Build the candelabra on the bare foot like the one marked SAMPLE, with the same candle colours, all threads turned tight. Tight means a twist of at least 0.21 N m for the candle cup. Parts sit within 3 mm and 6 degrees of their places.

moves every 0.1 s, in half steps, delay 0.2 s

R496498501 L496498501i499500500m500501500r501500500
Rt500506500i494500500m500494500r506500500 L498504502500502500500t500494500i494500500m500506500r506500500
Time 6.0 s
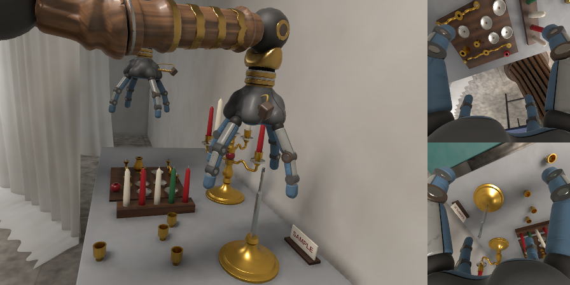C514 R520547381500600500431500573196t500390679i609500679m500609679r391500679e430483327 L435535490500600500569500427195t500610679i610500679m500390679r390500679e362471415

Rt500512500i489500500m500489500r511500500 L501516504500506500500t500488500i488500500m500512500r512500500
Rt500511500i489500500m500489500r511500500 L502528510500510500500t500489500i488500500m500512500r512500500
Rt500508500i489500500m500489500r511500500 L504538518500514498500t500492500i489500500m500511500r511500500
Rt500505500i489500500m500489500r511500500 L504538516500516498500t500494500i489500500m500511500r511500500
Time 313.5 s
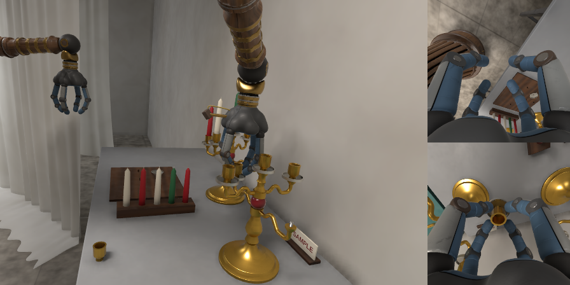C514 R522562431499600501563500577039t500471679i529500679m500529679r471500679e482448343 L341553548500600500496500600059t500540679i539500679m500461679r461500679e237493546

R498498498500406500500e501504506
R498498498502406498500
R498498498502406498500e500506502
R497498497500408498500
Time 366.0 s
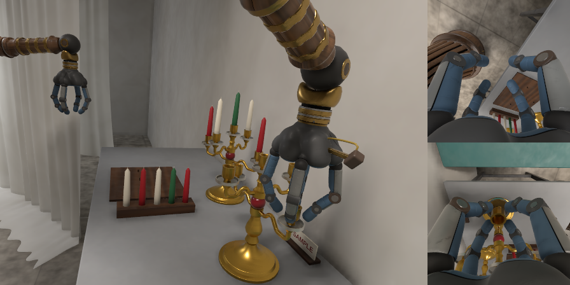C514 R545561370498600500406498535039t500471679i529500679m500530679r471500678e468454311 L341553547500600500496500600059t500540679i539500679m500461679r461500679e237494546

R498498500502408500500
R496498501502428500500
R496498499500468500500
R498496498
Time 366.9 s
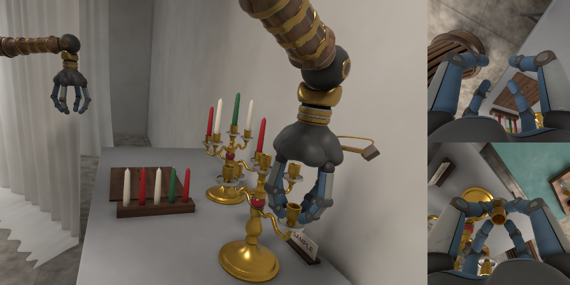C514 R545561370498600500409498459039t500471679i529500679m500530679r471500678e467455311 L341553547500600500496500600059t500540679i539500679m500461679r461500679e237493546

R498498498500510500500t500505500i495500500m500494500r505500500
R496498501500516500500t500505500i495500500m500494500r506500500e503496505
R496498501500546500500t500500499i495500500m500494500r506500500
R496496501498576500500t500499500i497500500m500496500r506500500e506498509
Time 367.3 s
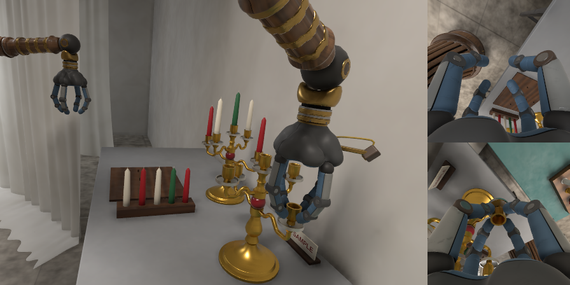C514 R545561370498600500407498464029t500476679i525500679m500524679r475500679e467455310 L341553547500600500496500600059t500540679i539500679m500461679r461500679e237493546

R498498498498588500500t500504498i495500497m499494497r504500497
R498498498500592498500t500510496i490501494m499490494r509500494e503496503
R498498498500592498500t500512495i485501492m499485491r515499491
R498496500498592500500t500511495i485501492m499484491e506498509
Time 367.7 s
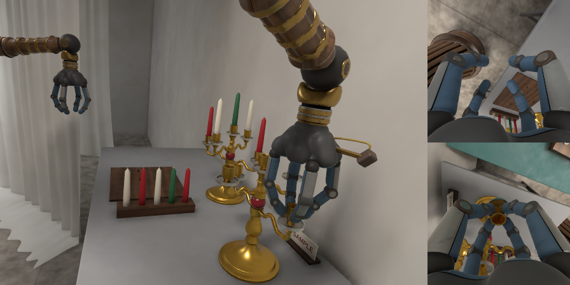C514 R545561370498600500402498521026t500476679i523499679m501522680r477500680e467455311 L341553548500600500496500600059t500540679i539500679m500461679r461500679e237493546

R498496500498592500500
R498496500498590500500i486500493r515498492e504496507
R498496498498590500500
R498496498498592500500e501498504
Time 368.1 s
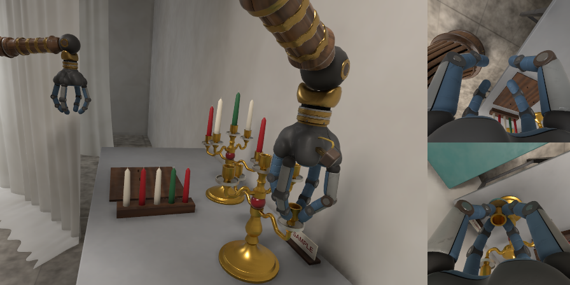C514 R545562370499600500439499580024t500478679i522500679m500521679r478501679e468454311 L341553547500600500496500600059t500540679i539500679m500461679r461500679e237494546

R498496498500592498500
R498496498498590500500e501496504
R496496499498590500500
R498496498498592500500e506494509
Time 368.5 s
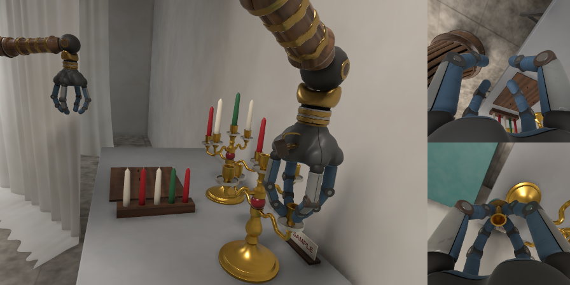C514 R545562370499600500505500600024t500478679i522500679m500521679r478500679e468454311 L341553548500600500496500600059t500540679i539500679m500461679r461500679e237493546

R498496498500592500500
R496496499498592500500e501496504
R496496499498592500500
R496496499498590500500e506494509
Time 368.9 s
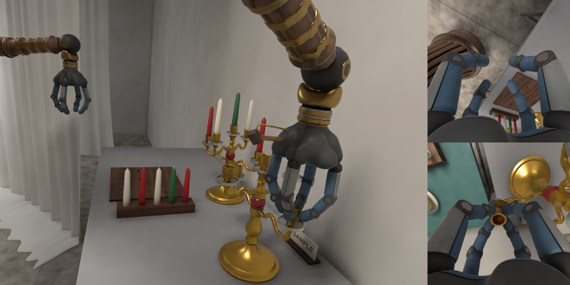C514 R545562370498600500569501572024t500478679i522500679m500521679r478500679e468453311 L341553548500600500496500600059t500540679i539500679m500461679r461500679e237494546

R496496499498590498500
R496496499498592498500e503494505
R496496499500592500500
R496496499500590500500e503496505
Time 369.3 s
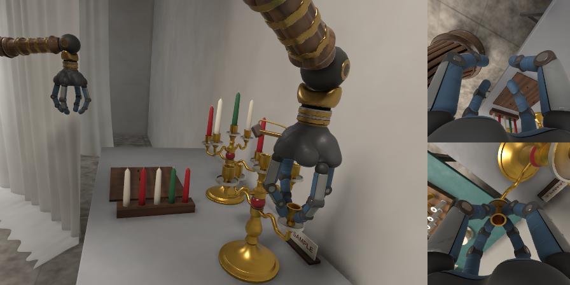C514 R545562370499600499599501510024t500478679i522500679m500521679r478500679e468451312 L341553547500600500496500600059t500540679i539500679m500461679r461500679e237494546

R496496499498590500500
R496496499498592500500e506496509
R496496499498592500500
R496496499498590500500i486499492r515497492e504494507
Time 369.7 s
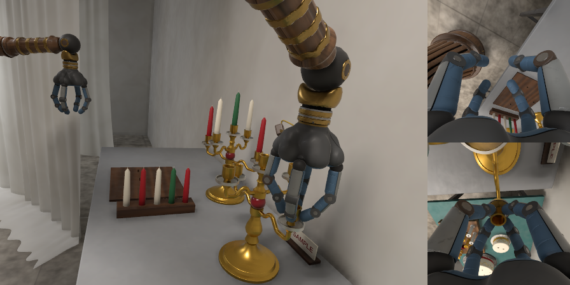C514 R545562370498600500582501443024t500478679i522500679m500521679r478500679e469450312 L341553547500600500496500600059t500540679i539500679m500461679r461500679e237493546

R496496499498590500500
R496496499498592498500e506492509
R496496501498592498500e507488511
R496496501500590500500
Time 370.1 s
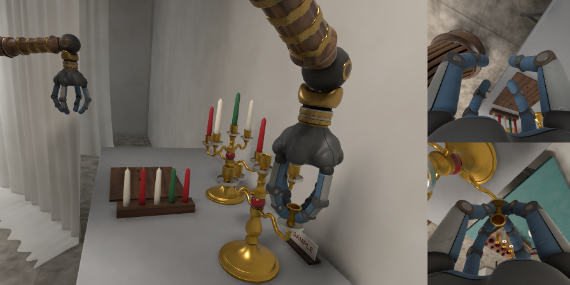C514 R545562370498600500526500403024t500477679i522500678m500521679r478500679e469449313 L341553547500600500496500600059t500540679i539500679m500461679r461500679e237493546

R496496501500590500500e506496507
R496496501498588498500e507482513
R496496501498560498500e510478516 Le505498503
R498496500500524500500
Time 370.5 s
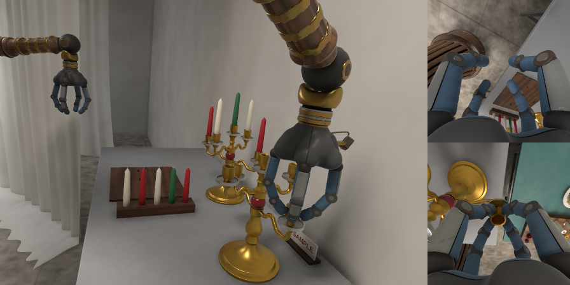C514 R545562370498600500457499410024t500477679i522500678m500521679r478500679e469447313 L341553547500600500496500600059t500540679i539500679m500461679r461500679e237494546

hold
hold
R498496500500496500500t500509496i489499495m500487493r513498493
R498496500500490500500t500504498i495500498m500494497r506499497
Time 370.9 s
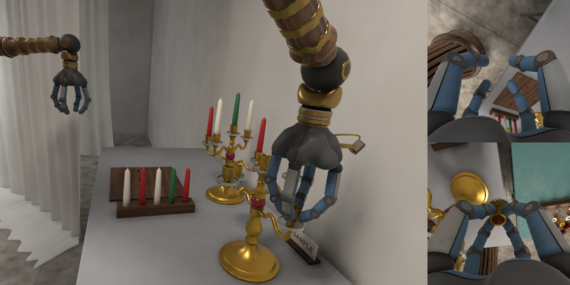C514 R545562370498600500441499419024t500477679i522500678m500521679r478500679e470444314 L341553547500600500496500600059t500540679i539500679m500461679r461500679e237493546

R498496500500482500500t500499500i501500500m500501500r499500500
R496496501500468500500
R496496501500442500500t500498500i502499500m501501500r499500500e496530493 Le505500503
R496498499500418500500t500498500i502499500m501502500r498500500
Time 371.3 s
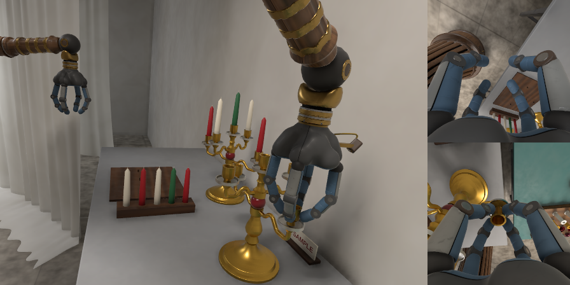C514 R545562370498600500450499413027t500476679i523501679m499523680r476499679e470445314 L341553547500600500496500600059t500540679i539500679m500461679r461500679e237493546

R498498498502408500500t500495499i504499499m501504499r496500499
R498498500502406500500t500495500i505500500m500506499r495500500e500508502
R498498500502406500500t500497500i504500500r496501500
R498498500502406500500m500503500e500506502
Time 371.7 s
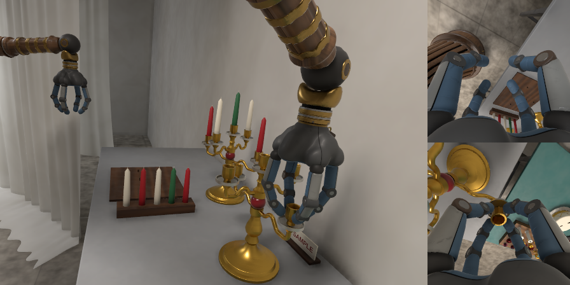C514 R545562370498600500510500401034t500472678i526500678m500526679r474499679e469450312 L341553547500600500496500600059t500540679i539500679m500461679r461500679e237493546

R496498499500406500500m500501500
R496496499500406500500e500506502
R498496498502406500500
R498498500502406500500e506506507
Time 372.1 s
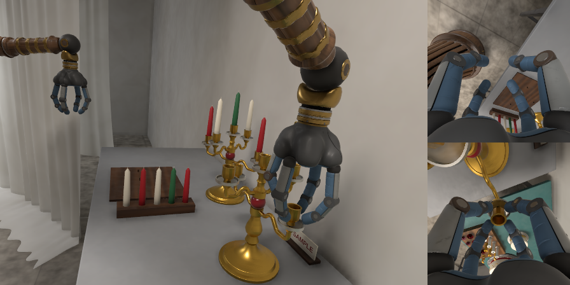C514 R545562370499600500574501433040t500470679i529500679m500529679r471500679e468451312 L341553548500600500496500600059t500540679i539500679m500461679r461500679e237493546

R496498501500406502500
R496496501500406500500e503504505
R498498500502406500500
R498498500502406500500e500508502
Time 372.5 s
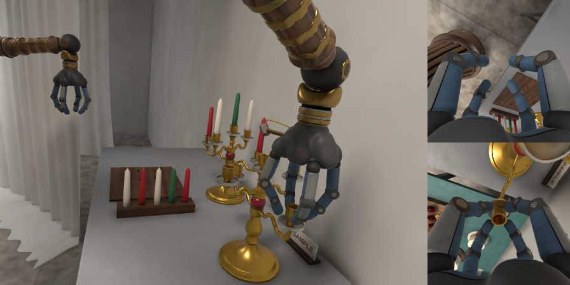C514 R545562370498600500600502500040t500470679i529500679m500529679r471500679e468452312 L341553547500600500496500600059t500540679i539500679m500461679r461500679e237494546

R498498498502406500500
R498496498500406500500e503504505
R496498501500406500500
R498496500502406500500e503500505
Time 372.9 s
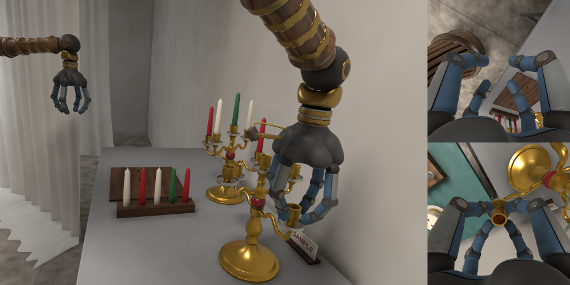C514 R545562369499600500575501567040t500470679i529500679m500529679r471500679e468454311 L341553547500600500496500600059t500540679i539500679m500461679r461500679e237494546

R498498500502406500500
R498498500500406500500e501504504
R496498499500406500500
R496496501502406500500e500502502
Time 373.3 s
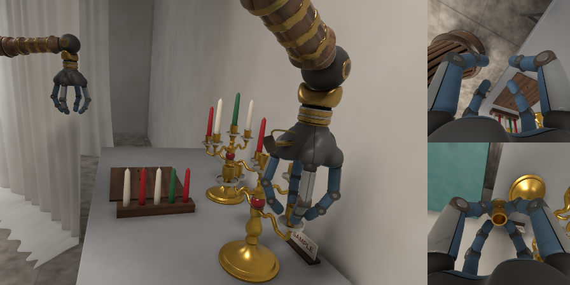C514 R545562370499600500511500599040t500470679i529500679m500529679r471500679e468454311 L341553547500600500496500600059t500540679i539500679m500461679r461500679e237493546

R496498501502406500500
R498498500500410500500e504500507
R498498498500440500500
R498496500500476500500
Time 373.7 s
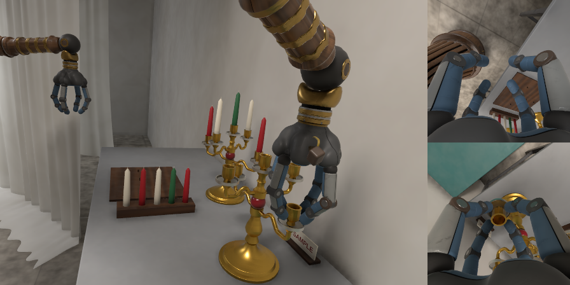C514 R545562370498600500442499582040t500470679i529500679m500529679r471500679e467455311 L341553547500600500496500600059t500540679i539500679m500461679r461500679e237493546

hold
hold
R496498499500504500500t500502500i499500500m500499500r502500500
R498498498500506500500t500505500i496500500m500495500r505500500
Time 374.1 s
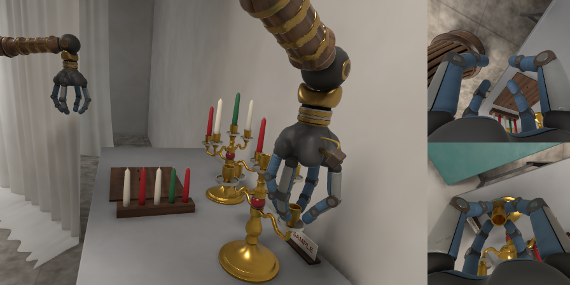C514 R545562370498600500428499569040t500470679i529500679m500529679r471500679e468455311 L341553547500600500496500600059t500540679i539500679m500461679r461500679e237493546

R498498500500510500500t500505500
R498496500500518500500t500505500i496500500m500495500r505500500
R496498501500546498500t500505500i495500500m500495500r505500500
R496498499500578498500t500505500m500495500r505500500e505496505
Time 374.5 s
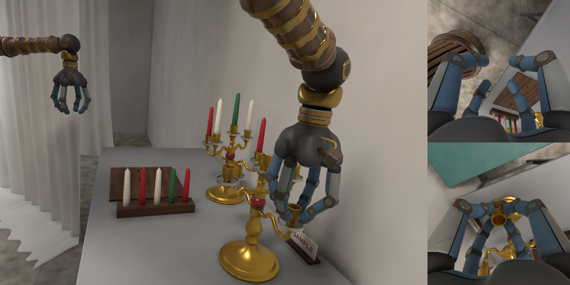C514 R545562370498600500432499574031t500475679i526500679m500526679r475500679e468455311 L341553547500600500496500600059t500540679i539500679m500461679r461500679e237493546

R498498498498590500500t500500499i495500500m500500499r501500500
R498496500498592500500t500502498i498500499m500497498r504499498
R496496501498594500500t500506497i493500496m499490495r509499495e501498504
R496498499500594498500t500510496i487501493m499485494r514499493
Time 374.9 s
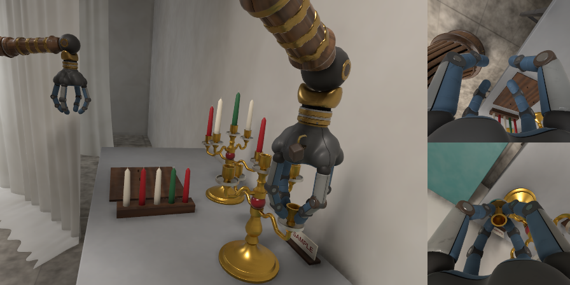C514 R545562370498600500484500599028t500477679i523499680m501524679r477501680e468454311 L341553547500600500496500600059t500540679i539500679m500461679r461500679e237493546

R498496498500592498500t500512495i485502492m499484492r517499491e503494503
R498496500498592500500t500511495
R498496500498592500500m499484492e506498509
R498496500500592500500
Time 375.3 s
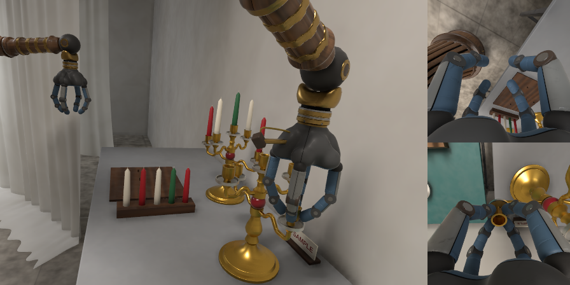C514 R545562370499600500553501585024t500479679i522500679m500523679r478501679e468454311 L341553547500600500496500600059t500540679i539500679m500461679r461500679e237493546

R498496498500594500500e506496507
R498496498498594500500
R498496498498592498500
R498496498498592498500e503494505
